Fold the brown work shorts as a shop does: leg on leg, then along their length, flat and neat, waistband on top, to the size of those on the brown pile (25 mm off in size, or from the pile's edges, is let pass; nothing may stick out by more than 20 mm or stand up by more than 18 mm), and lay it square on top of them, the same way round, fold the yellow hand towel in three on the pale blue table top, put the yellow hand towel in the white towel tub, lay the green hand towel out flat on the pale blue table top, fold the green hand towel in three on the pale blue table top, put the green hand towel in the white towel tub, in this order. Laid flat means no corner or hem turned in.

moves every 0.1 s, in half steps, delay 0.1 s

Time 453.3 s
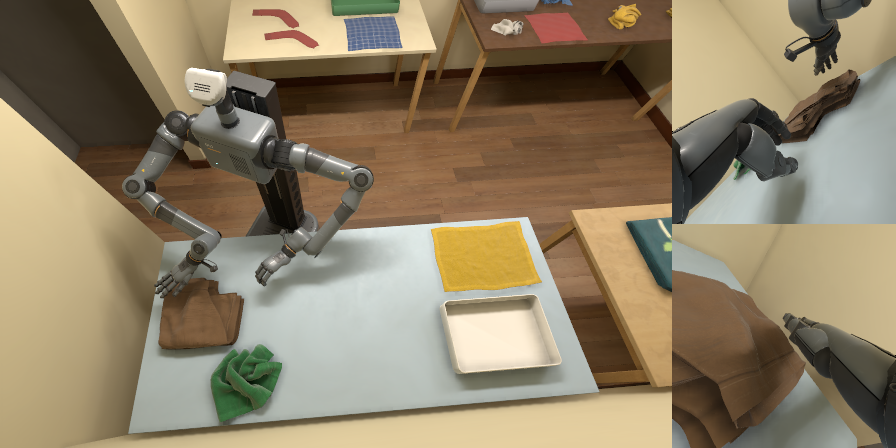C562 R349819352481597487420476445029t558603574i533643596m506653601r478646595e309760429 L426814357457579457556561556031t517477624i526429625m506429625r485429621e524745429

R499550512500500502500
R501538502500500502500e511510498
R500524500
hold
hold
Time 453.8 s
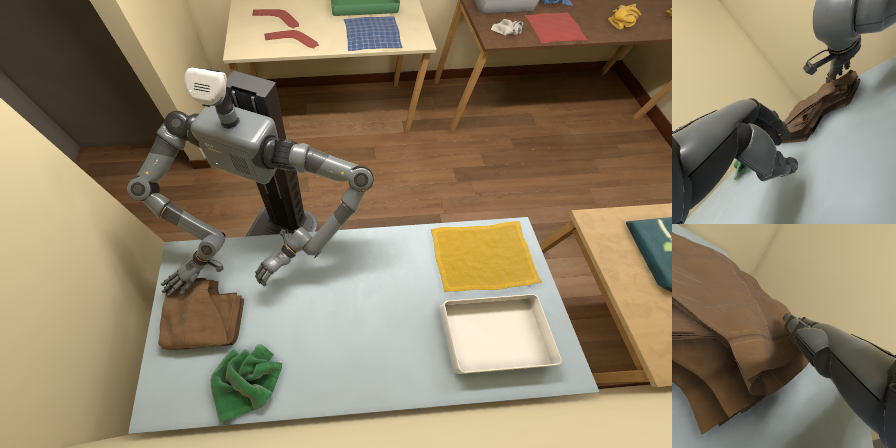C562 R349829354479597486421474445029t558603574i533643596m506653601r478646595e311763430 L426815357457579457556561556031t517477624i526429625m506429625r485429621e524745429

R500500500
R500500500
hold
R500504500
R500510500
R500516500
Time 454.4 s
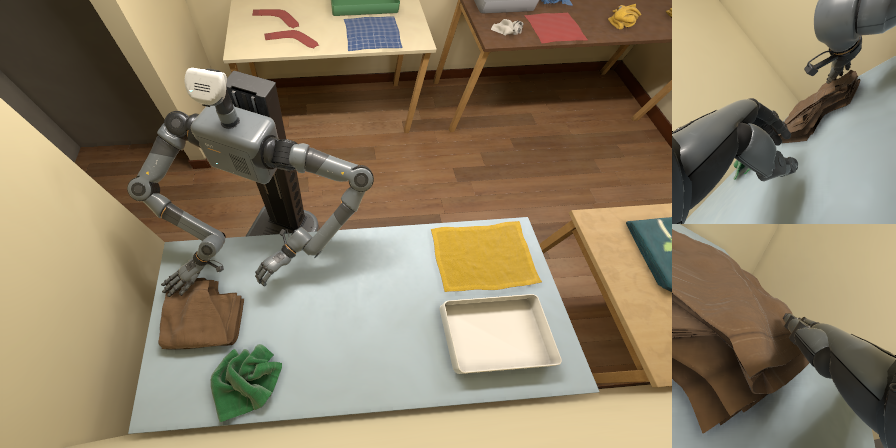C562 R349829354479597486421474445029t558603574i533643596m506653601r478646595e311763430 L426814357457579457556561556031t517477624i526429625m506429625r485429621e524745429

R500520500
R500522500
R500522500
R500518500
R500514500500502500500i500499501
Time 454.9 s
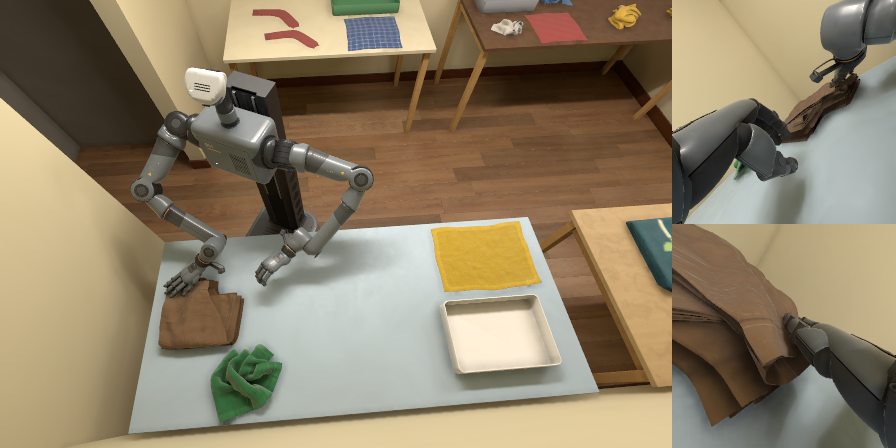C562 R349835354479597485421474445029t558603574i533644595m506653601r478646595e313766430 L426814357457579457556561556031t517477624i526429625m506429625r485429621e524745429

hold
Ri500498502m500499501
Ri500498503
hold
Ri500498503m500499501
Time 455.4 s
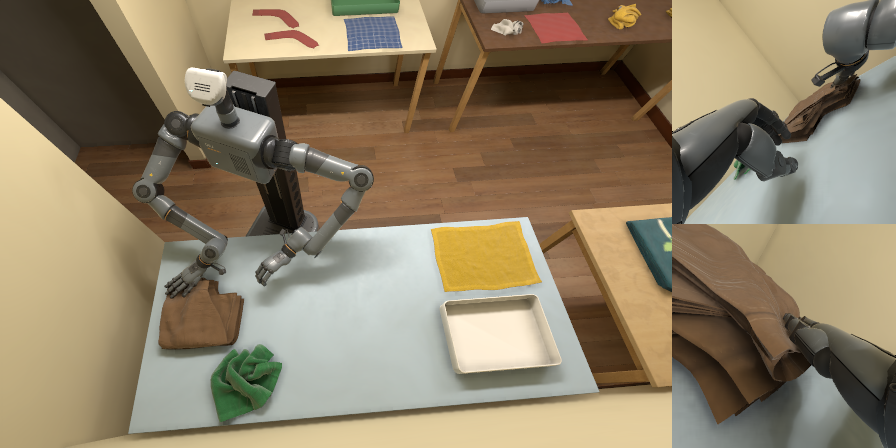C562 R349836354478596485420473446029t558603574i533644595m506653601r478646595e313766430 L426814357457579457556561556031t517477624i526429625m506429625r485429621e524745429

Rt499501500
Ri500499501
R500496500i500499500m500499501
R500488500t501500500i500500499
R498476500t501500500i500500499
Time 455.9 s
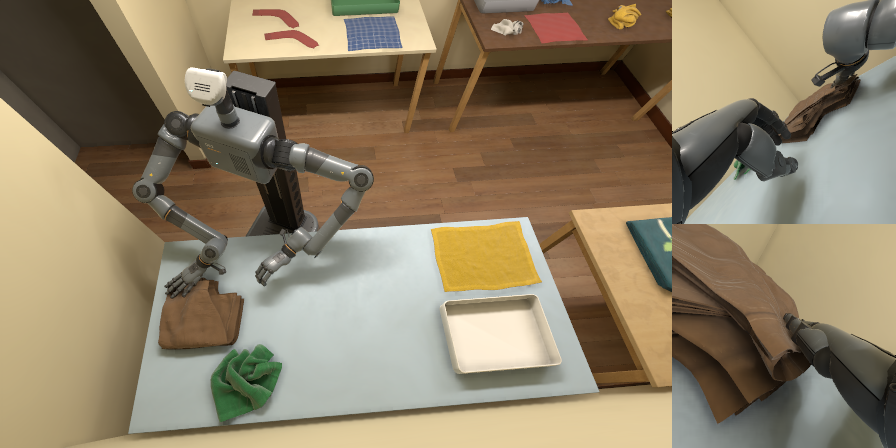C562 R349835354478596485420474446027t558604574i533642598m506652602r478646595e313766430 L426814357457579457556561556031t517477624i526429625m506429625r485429621e524745429

R498464500500498498500i500501497e486478497
R499456498t501500500i500502497m500501500
R501454496t500499500
R500466490t499500500
R500482482t499501500
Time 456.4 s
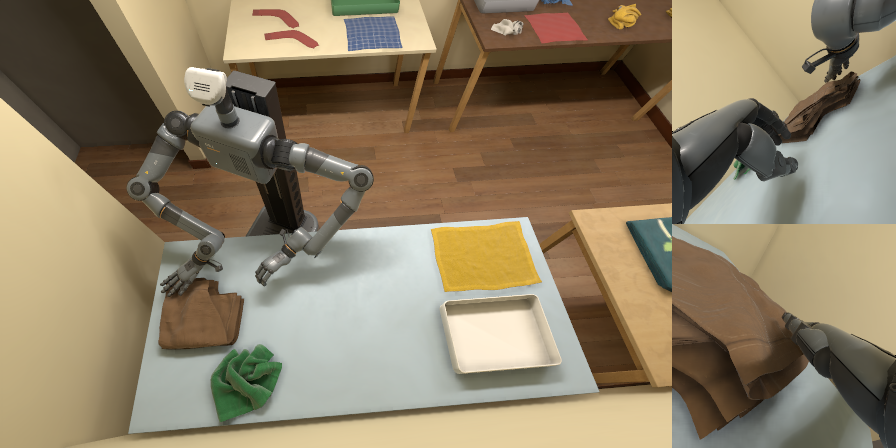C562 R349825353479597485421474445029t561602574i533640600m506653601r478646595e310761429 L426814357457579457556561556031t517477624i526429625m506429625r485429621e524745429

R505492462t497502500i500502497
R506496446i500503496
R506496440t501500500i500503497e535490471
R504498446e533490475
R504504464i500503496
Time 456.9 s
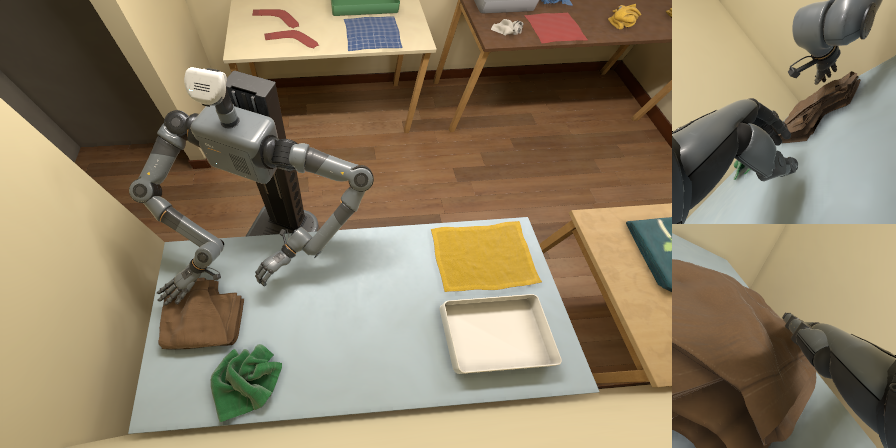C562 R350823341479597486421475445028t560603574i533641599m506653602r478646595e318759423 L426814357457579457556561556031t517477624i526429625m506429625r485429621e524745429

R502514482t499500500i500502497
R499530494t499500500i500501499
R499544498t498501500i500499500
R500548498i500499501
R500544498
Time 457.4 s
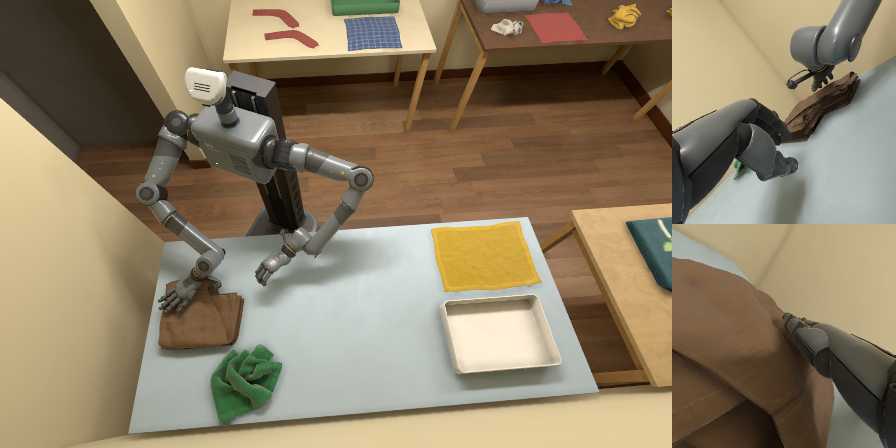C562 R350831337479597486421475445028t559603574i533643597m506653602r478646595e323763423 L426814357457579457556561556031t517477624i526429625m506429625r485429621e524745429

R502530500
R500520502t500500501
R500512502m500499500
Rt499500500i500498502m500499500
Rm500499499
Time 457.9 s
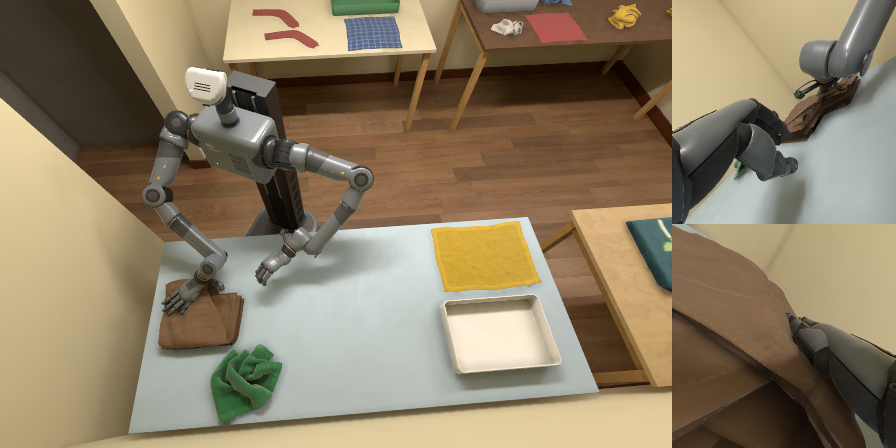C562 R350836337478596484421473445029t559603574i533644595m506653602r478646595e325766423 L426814358457579457556561556031t517477624i526429625m506429625r485429621e524745429

Rt499500500i500498502m500500499
Ri500498502m500500498
Rm500500498
Rm500500497
R500498500i500499502m500501495e499492496
R500490500m500503492
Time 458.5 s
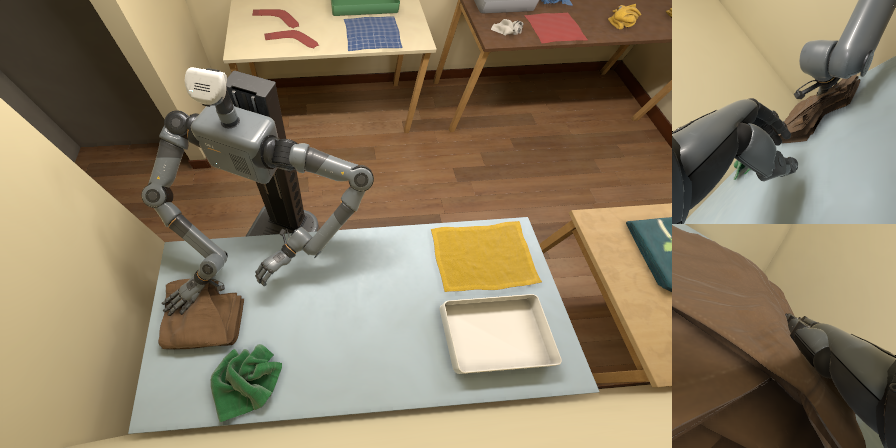C562 R350836337478596484421473445028t558603574i533643596m506652602r478646595e325765423 L426814357457579457556561556031t517477624i526429625m506429625r485429621e524745429

R500476500502500499500m500503494
R500464500502500499500m500501500
R499454498m500499503
R499454496502500499500i500501499m500498505
R500466490m500498504
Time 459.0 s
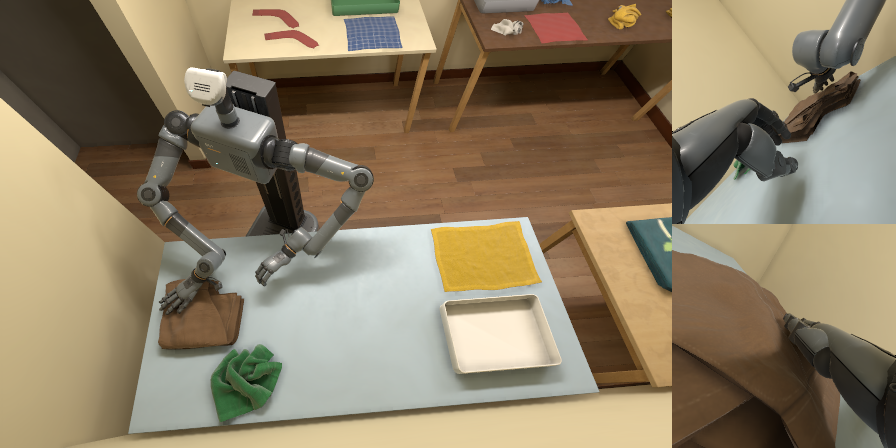C562 R350827336480597486421475445028t558603574i533642598m506654599r478646595e321761422 L426814357457579457556561556031t517477624i526429625m506429625r485429621e524745429

R502480482m500498503
R505490462i500500499m500500501e529486480
R508496446i500501499
R510498441i500500499
R509498445
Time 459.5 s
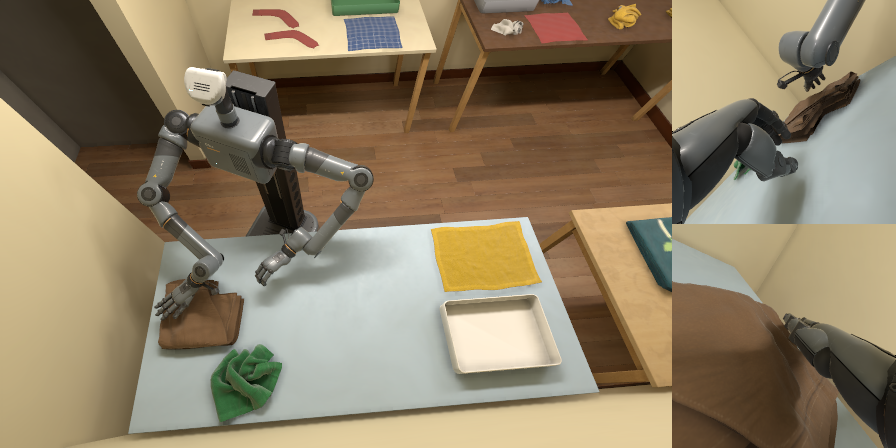C562 R351824327480597487420476444029t558603574i533644596m506653601r478646595e330758418 L426814357457579457556561556031t517477624i526429625m506429625r485429621e524745429

R505504462
R502512482
R500530492
R501544496
R500548498
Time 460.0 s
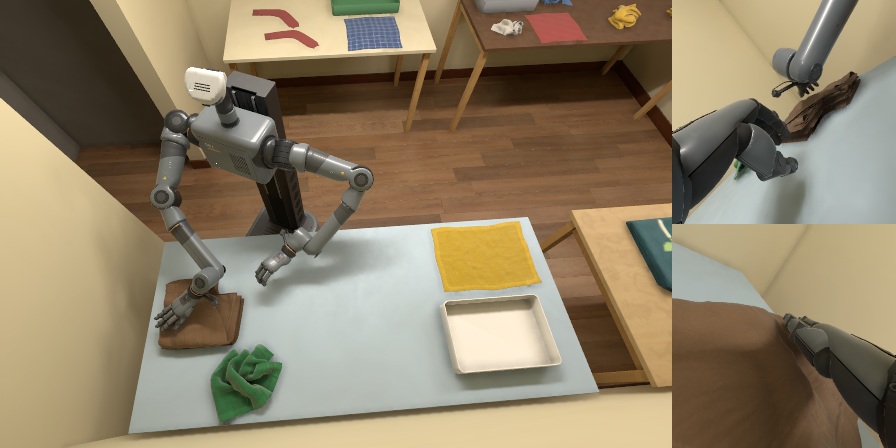C562 R352828320480597487420476444028t558603574i533642596m506653601r478646595e340761417 L426814357457579457556561556031t517477624i526429625m506429625r485429621e524745429

R502544500
R502532500
R500520500
Ri500499502
hold
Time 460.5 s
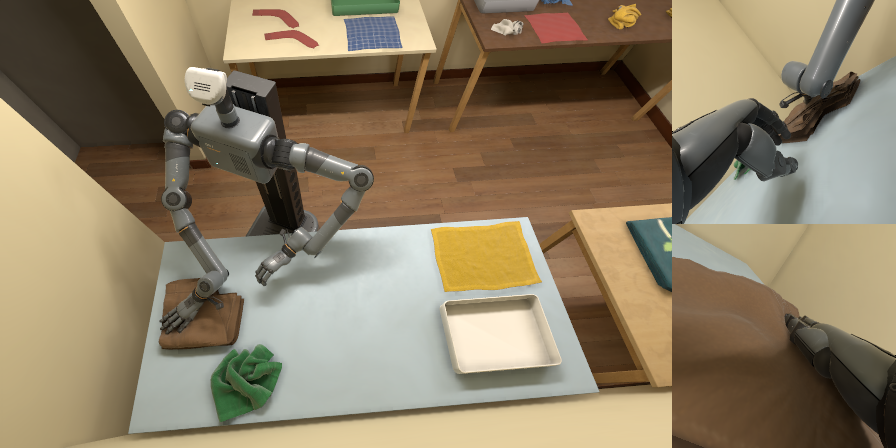C562 R353836319479597486421475445029t557603574i533644595m506654600r478646595e346764418 L426814358457579457556561556031t517477624i526429625m506429625r485429621e524745429

Rt501500500m500498502
Ri500498503
hold
Ri500497503
Rm500498502
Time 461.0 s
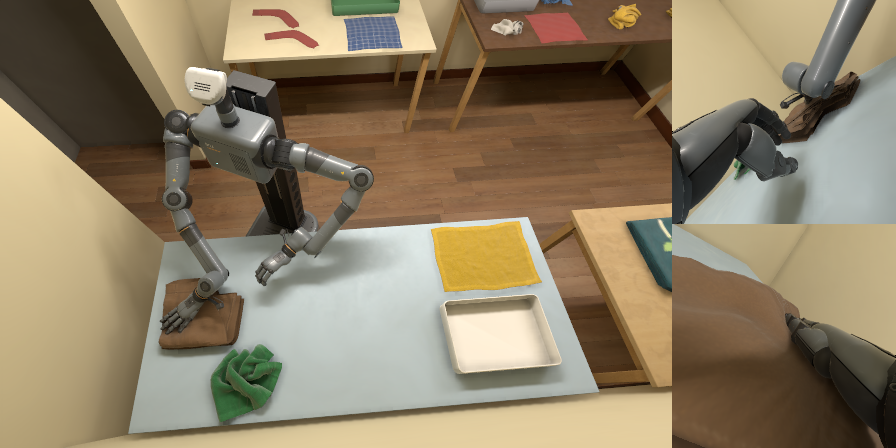C562 R353836319479597485421474445029t558603574i533644596m506653601r478646595e346765418 L426814358457579457556561556031t517477624i526429625m506429625r485429621e524745429

R500502502
R500494502
R500480502503502497500
R500464502503502497500e471476491
R500450502505500497500m500501500e463470491
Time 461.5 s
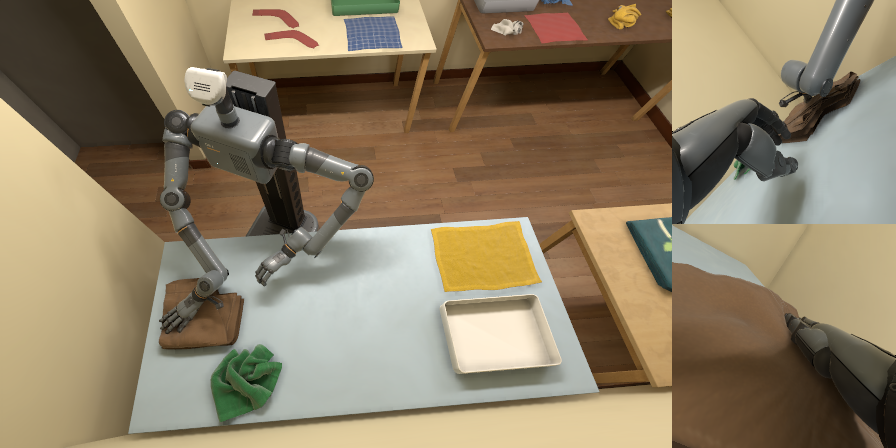C562 R353833320480597486420476445027t558603574i533642597m506652602r478646595e342762417 L426814357457579457556561556031t517477624i526429625m506429625r485429621e524745429

R499442504505498497500i500501499m500501499e461470493
R499444506503494497500e453472497
R499450506503488497500
R496458507503480497500
R494462509502474499500m500499500
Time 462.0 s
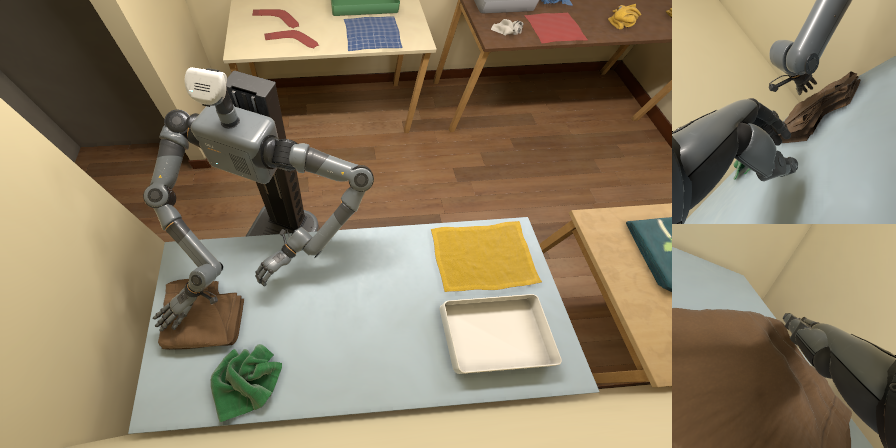C562 R353819321484598488423479439027t558603574i533642597m506650605r478646595e329755417 L426814357457579457556561556031t517477624i526429625m506429625r485429621e524745429

R493464511502472499500m500503496
R493466513502472499500
R491470514502472499500
R488472516502472499500
R486474515502472499500e449474523
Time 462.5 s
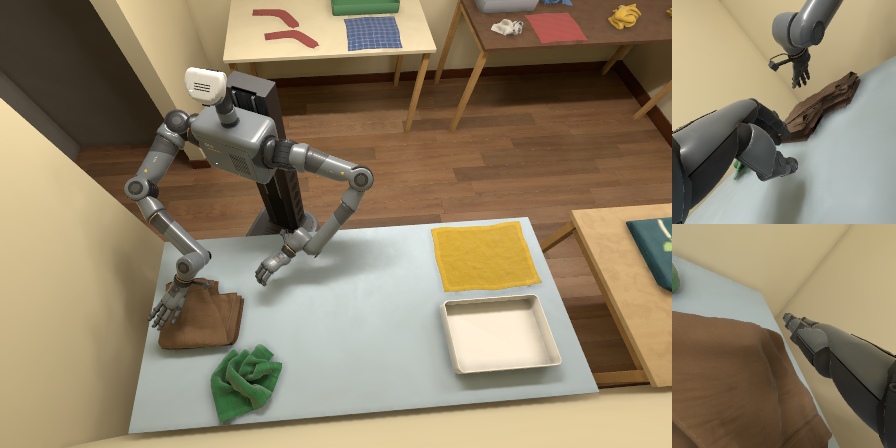C562 R351810324488598486442481421026t558603574i533642597m506650606r478646595e313750422 L426814357457579457556561556031t517477624i526429625m506429625r485429621e524745429

R486474515503472497500
R484476517503470497500m500499500
R483480519502472499500m500503496
R481484520502472499500m500504495
R479486522504472499500
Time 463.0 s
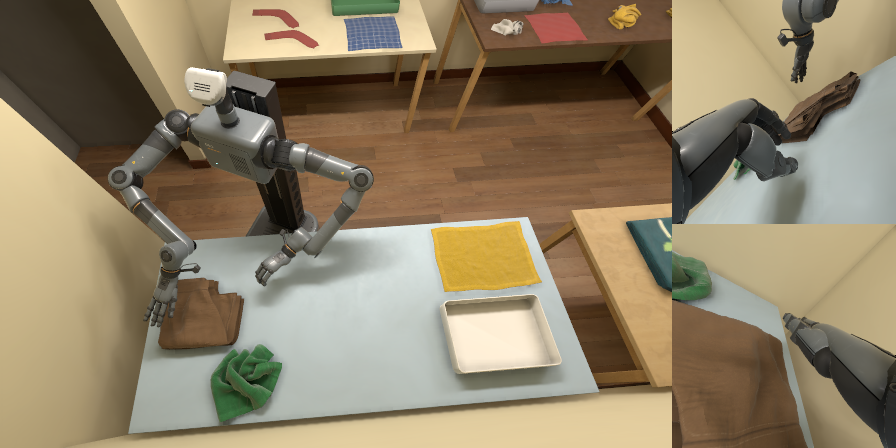C562 R347803329494599485465484408026t558603574i533642597m506648607r478646595e300744430 L426814357457579457556561556031t517477624i526429625m506429625r485429621e524745429

R479488522502472499500
R479488522503474497500
R479492522503476497500
R479494518502478499500e475478527
R484498515502484499500e483482519
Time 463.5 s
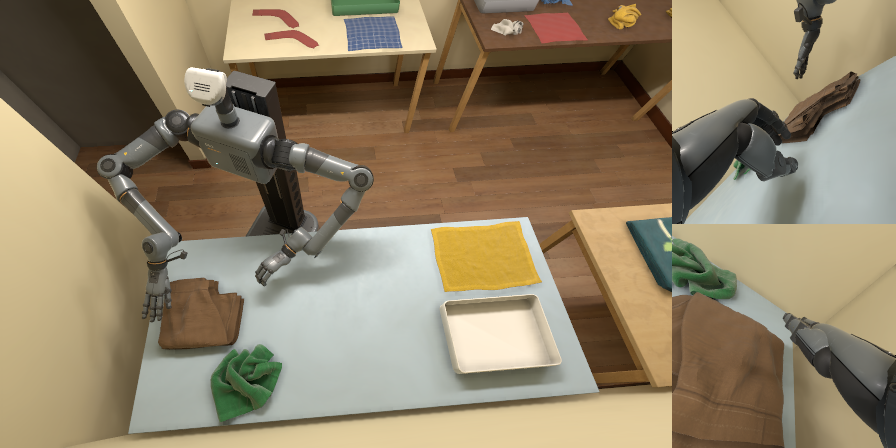C562 R341801335499599487490487401026t558603574i533642597m506650606r478646595e292739439 L426814357457579457556561556031t517477624i526429625m506429625r485429621e524745429

R489498512500488498500e489490514
R492500508500492500500e491492512
R493500504500494500500
hold
hold
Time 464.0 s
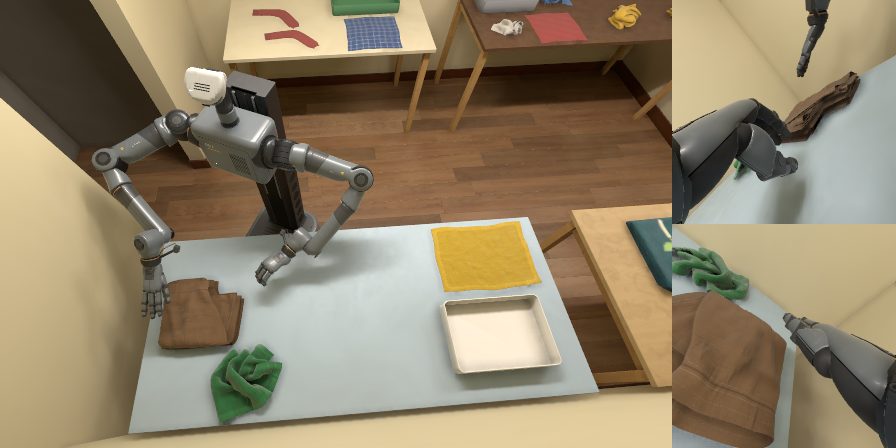C562 R338800337501599487499487401026t558603574i533642597m506650606r478646595e289737442 L426814357457579457556561556031t517477624i526429625m506429625r485429621e524745429

hold
R503506495
R503514488496500499500
R505528479492498500500
R507540471487498501500
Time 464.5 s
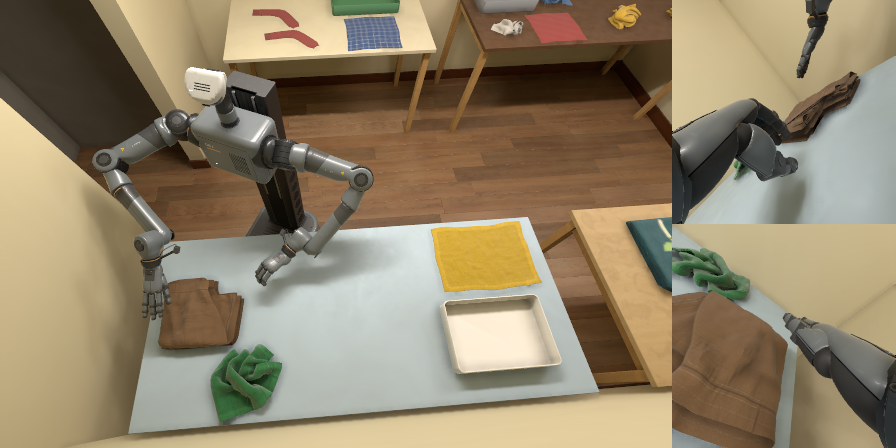C562 R339803335501599485499485401026t558603574i533642597m506650606r478646595e291740441 L426814357457579457556561556031t517477624i526429625m506429625r485429621e524745429

R509550469485496501500
R509554469485496501500
R508556473485496501500m500499500
R509558478484496500500m500503496
R508560481484498498500m500504495
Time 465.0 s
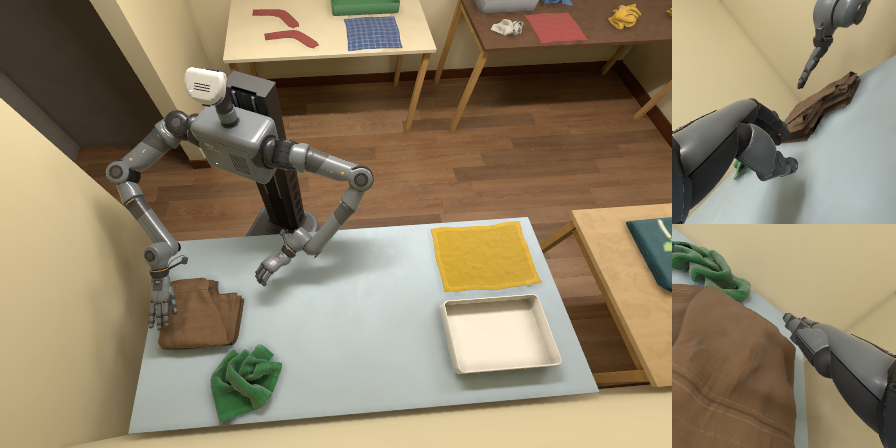C562 R342817327501596473503473404026t558603574i533642597m506648608r478646595e297756439 L426814357457579457556561556031t517477624i526429625m506429625r485429621e524745429

R508560485486498499500e530562505
R507556489490498500500e530554505
R508552494494500501500e532550505
R505538495
R502524499498500500500
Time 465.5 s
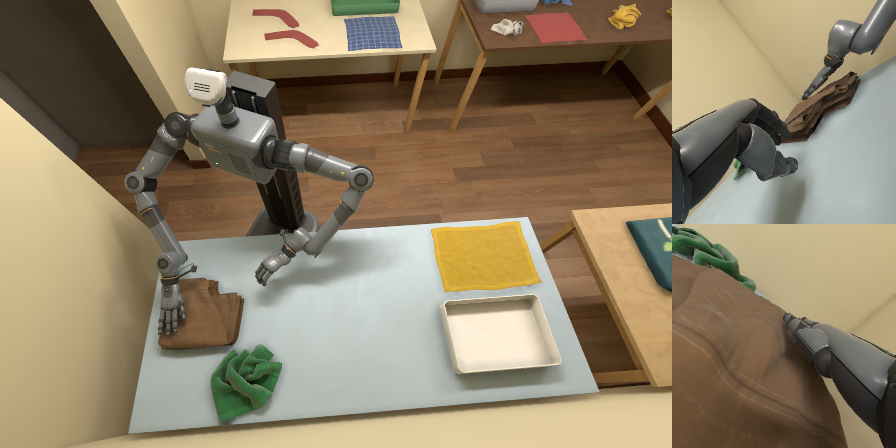C562 R344832323501593464504464407026t558603574i533642597m506649606r478646595e305770440 L426814357457579457556561556031t517477624i526429625m506429625r485429621e524745429

R502510500
Rm500500499
Rm500504495
Rm500501498
R500502500500500500500m500505492
R502500500m500502496
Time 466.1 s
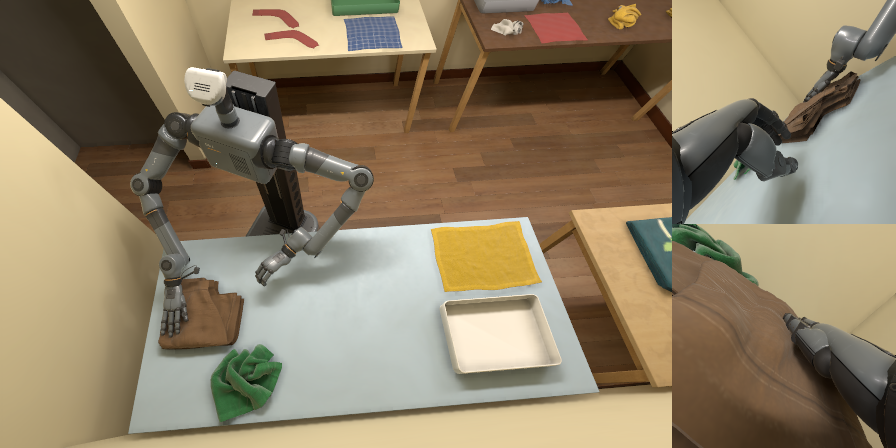C562 R344834323502593463504463407027t558603574i533643596m506650605r478646595e306772441 L426814357457579457556561556031t517477624i526429625m506429625r485429621e524745429

R508500500m500502495
R516500500m500502494
R524500502500498500500m500503495
R530500503m500501500
R534502502500498502500t499500500m500500502
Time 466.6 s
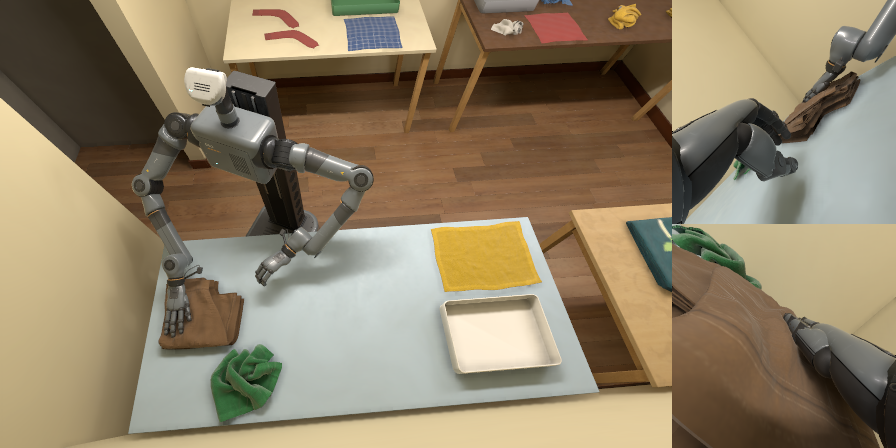C562 R349834323502593463504463407029t558603574i533643596m506654599r478646595e307773440 L426814357457579457556561556031t517477624i526429625m506429625r485429621e524745429

R534502502
R534502502500498500500
R536502502500496500500t501500500m500499502
R536502502e511500488
R536502502m500498502
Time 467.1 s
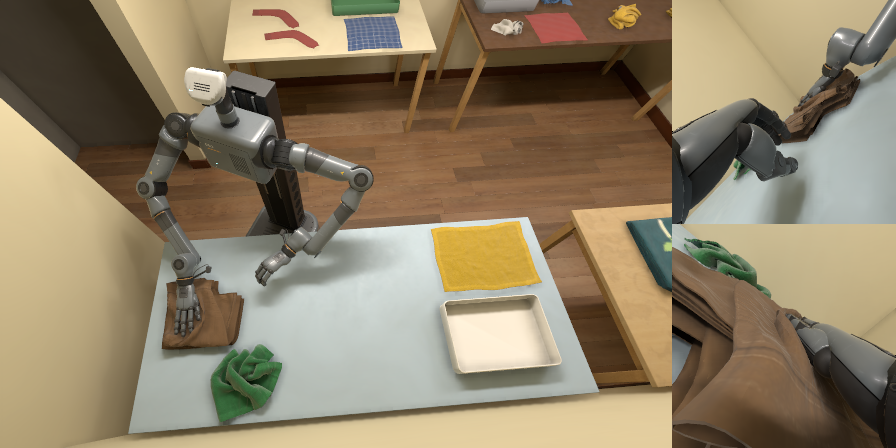C562 R358834324503593462506462408028t557604574i533643596m506654601r478646595e311774438 L426814357457579457556561556031t517477624i526429625m506429625r485429621e524745429

R536502502m500499500
R534502502500496500500t502499500m500499500
R528502502m500499501
R520502501m500498502
R514502501501498502500
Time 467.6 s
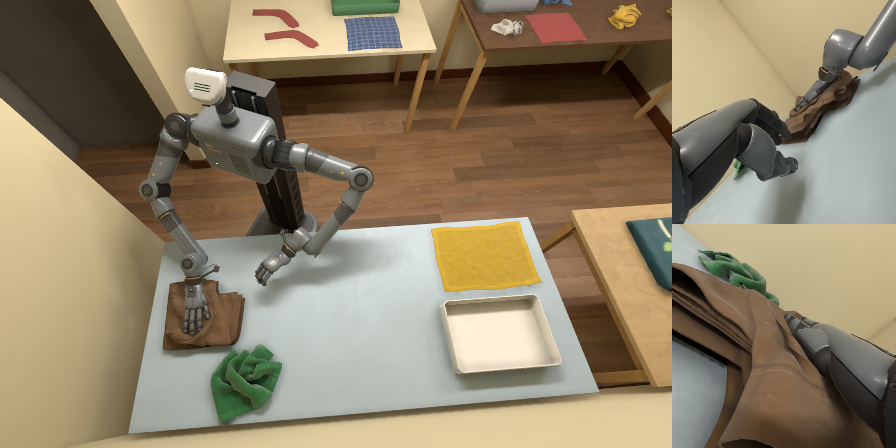C562 R366834324504592462506462408029t558603574i533643596m506653600r478646595e314776437 L426814357457579457556561556031t517477624i526429625m506429625r485429621e524745429

R508502500m500498502
Rt501500500m500498502
hold
hold
Rm500499502
Rt501500500
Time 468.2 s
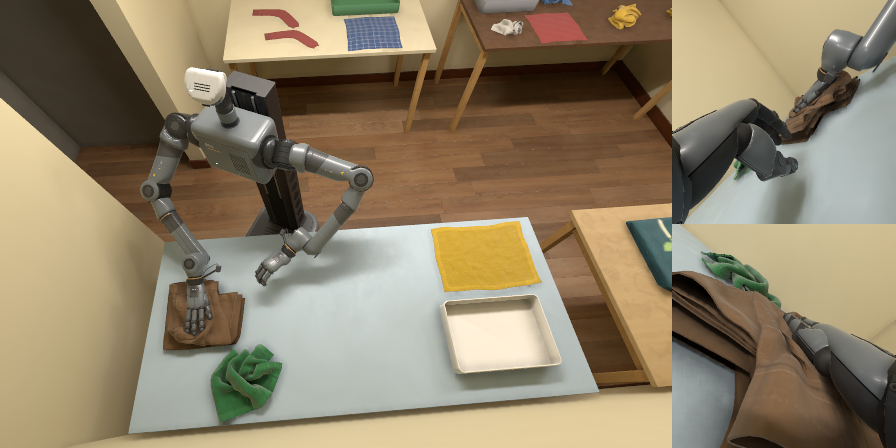C562 R367834324503592462507462408028t559603574i533643596m506653601r478646595e315776437 L426814357457579457556561556031t517477624i526429625m506429625r485429621e524745429

hold
R498502500t501499500m500498503
R494502499
R488502499t499501500
R484502498
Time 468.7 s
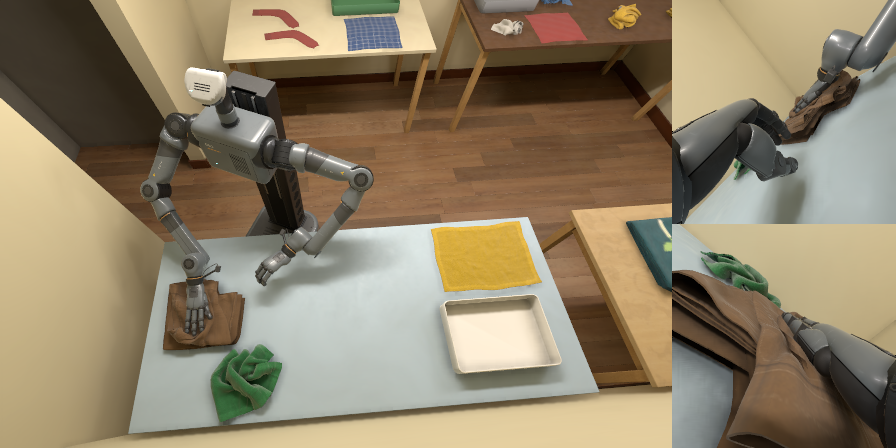C562 R366834324503592462507462408029t561602574i533643596m506653602r478646595e314776437 L426814357457579457556561556031t517477624i526429625m506429625r485429621e524745429

R478504499m500499501
R472502498t499500500
R468502497502502500500t498500500
R468502497m500499501
R469502499e485488501
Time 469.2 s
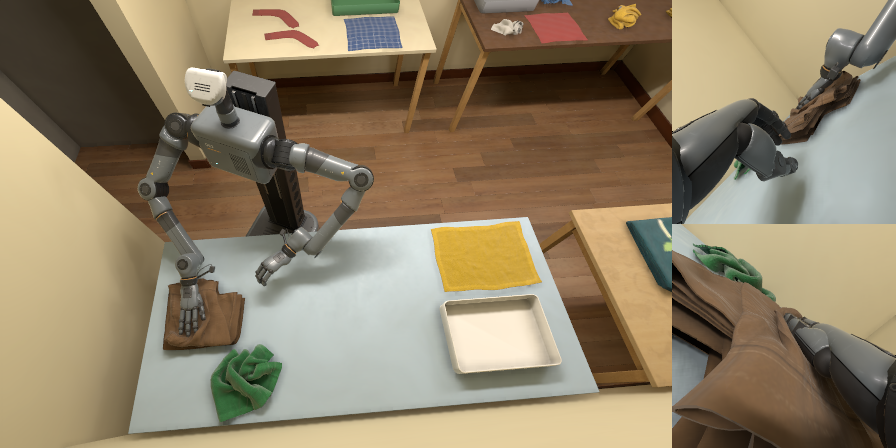C562 R359834323503593462507462408028t558603574i533643596m506652602r478646595e311775438 L426814357457579457556561556031t517477624i526429625m506429625r485429621e524745429

R467502499m500499500
R468500497502502500500t499501500
R470500497
R470500497500502500500m500501499
R470500497
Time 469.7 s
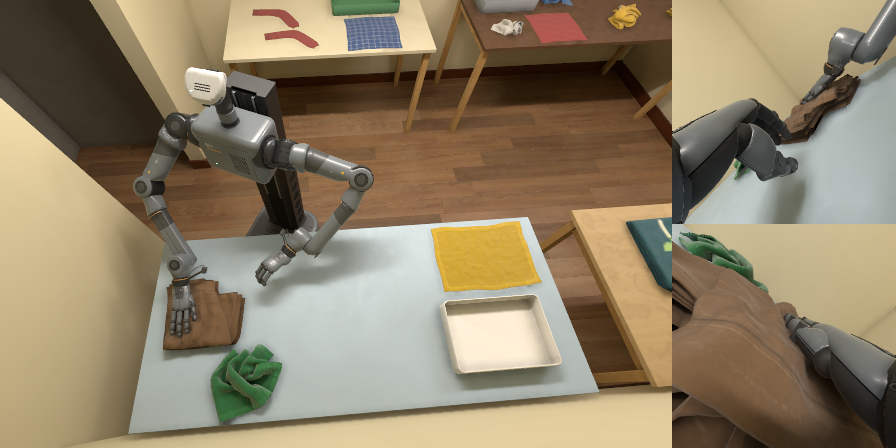C562 R350834323502593463506463407027t557604574i533643596m506652602r478646595e308773439 L426814357457579457556561556031t517477624i526429625m506429625r485429621e524745429

R476500498t500500501
R480500499
R484502500i500499501
R488502499500502500500t499500500
hold
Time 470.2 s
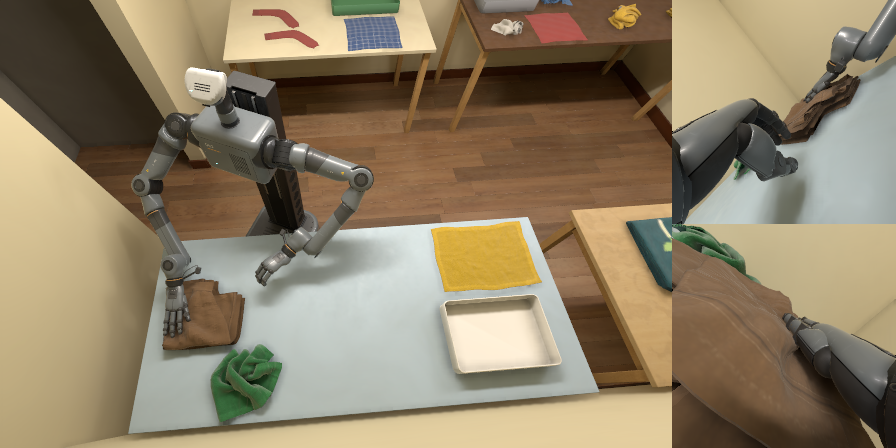C562 R345834323502593463505463407028t558603574i533642597m506653601r478646595e306772441 L426814357457579457556561556031t517477624i526429625m506429625r485429621e524745429

Rt499501500
R500500500
Rt498501500
Rt499500500
R498492500502500500500
R498480500504500501500t499500500
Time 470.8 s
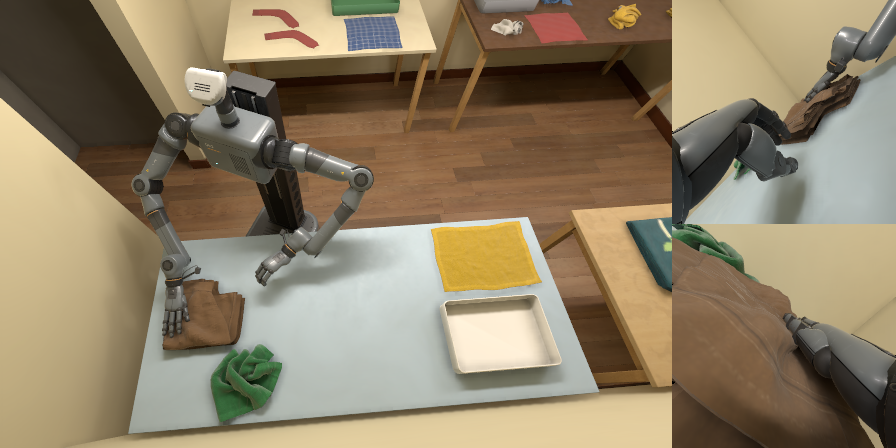C562 R345834323502593463505463407028t558603574i533642597m506653601r478646595e306772440 L426814357457579457556561556031t517477624i526429625m506429625r485429621e524745429

R498460501506500499500
R495442503508502500500e469440485
R494428507510502500500i500501500e465424482
R493424511515502499500t501500500
R492424519518502500500
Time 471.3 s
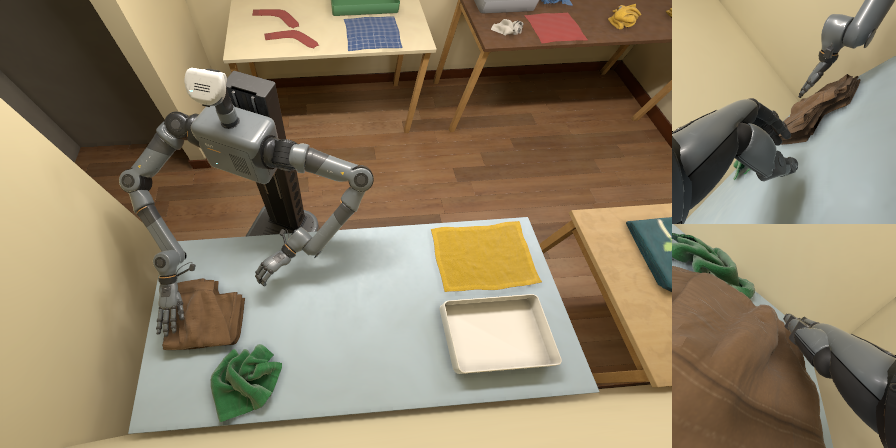C562 R344820324501595469504469405028t557603574i533643596m506653601r478646595e298755437 L426814357457579457556561556031t517477624i526429625m506429625r485429621e524745429

R490426524518502500500i500500499
R488426532518502500500i500501499
R487428538518502500500i500500499
R486434544518502502500i500499500e477428519
R488440544516502502500e481434520
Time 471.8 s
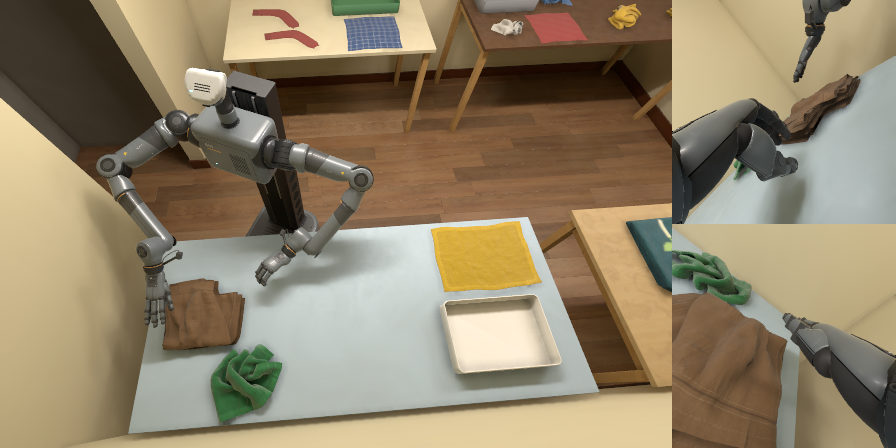C562 R341800333500599486502486401028t559603574i533643596m506653601r478646595e291735439 L426814357457579457556561556031t517477624i526429625m506429625r485429621e524745429

R490456535512502501500
R493472523508500500500
R495488511i500500501
R499496504
R500500500
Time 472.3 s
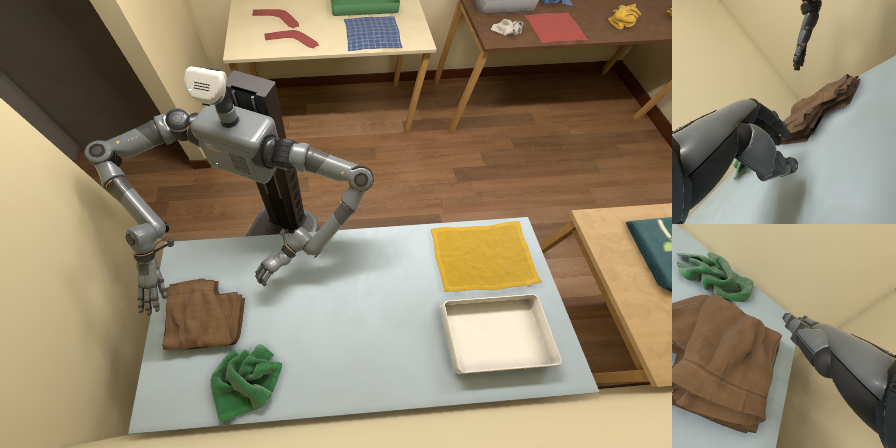C562 R338792340500600493502493400028t559603574i533643596m506653601r478646595e289728443 L426814357457579457556561556031t517477624i526429625m506429625r485429621e524745429

hold
hold
Ri500500499
R500500498
R501502496
R504504491498500500500
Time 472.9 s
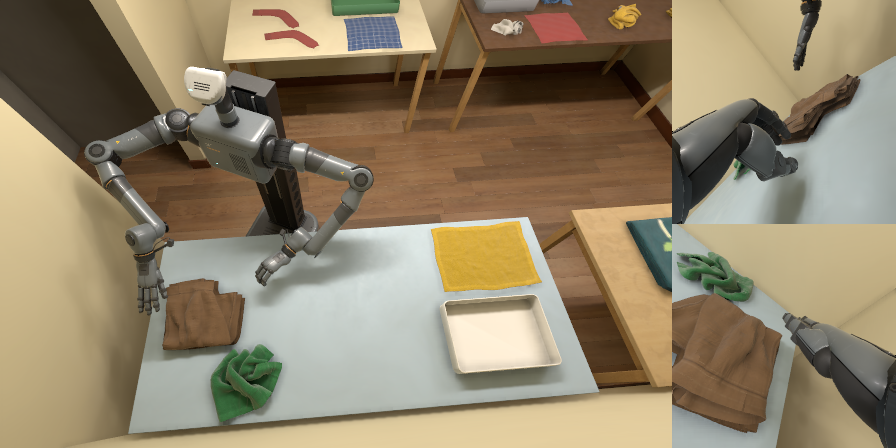C562 R339792339500600493502493400028t559603574i533642596m506653601r478646595e289728442 L426814357457579457556561556031t517477624i526429625m506429625r485429621e524745429

R508510481496500499500
R512514474494500501500i500500501
R515520469492500500500
R518526465490500500500
R519532461490498500500
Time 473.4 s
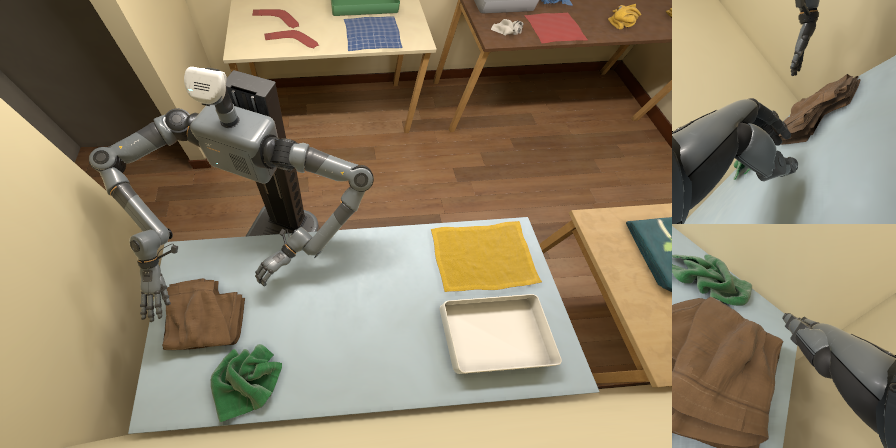C562 R342796332500599487502487401028t559603574i533642597m506653601r478646595e293734437 L426814357457579457556561556031t517477624i526429625m506429625r485429621e524745429

R520534459490498500500
R517536461488498499500i500500499
R516538465488498499500
R517540469488498499500e524542483
R517542471488500499500e523540489
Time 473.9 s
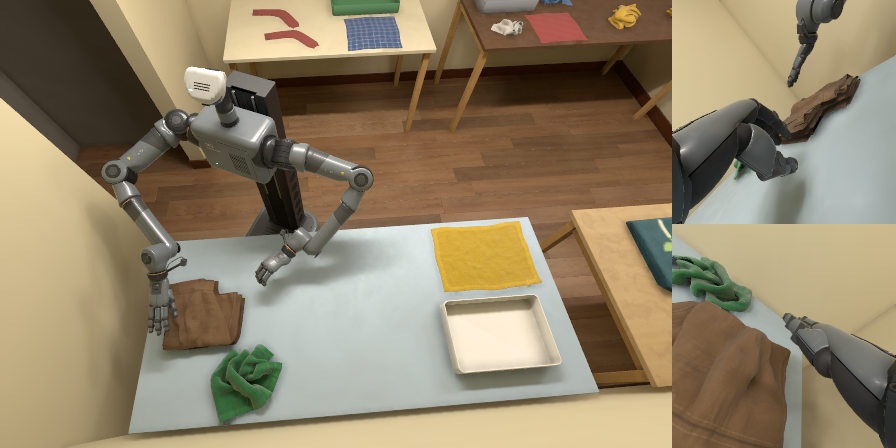C562 R347806321501597478504478403028t558603574i533642596m506653601r478646595e299745431 L426814357457579457556561556031t517477624i526429625m506429625r485429621e524745429

R515544473488500499500
R514546475488500499500
R515548479488500499500i500500501
R512550482488500499500
R507552487490500500500
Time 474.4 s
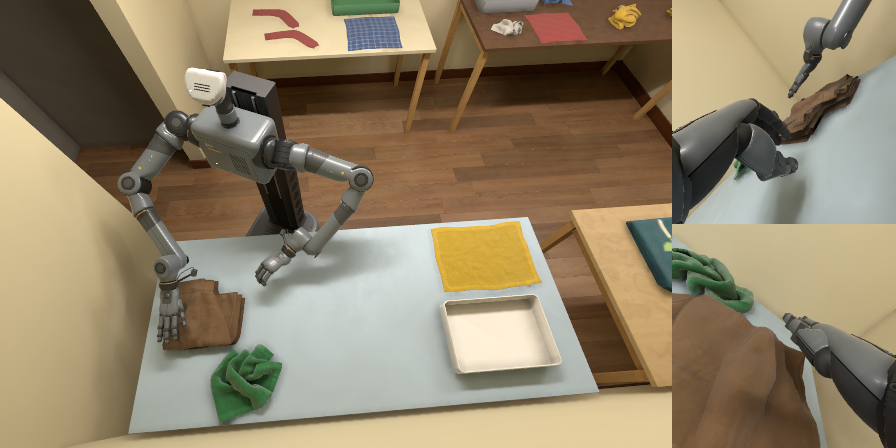C562 R351819315501595467504467406028t558603574i533643596m506653601r478646595e308759430 L426814357457579457556561556031t517477624i526429625m506429625r485429621e524745429

R504554493492500500500
R499550498
R494544501i500500499
R492536500
R492526500
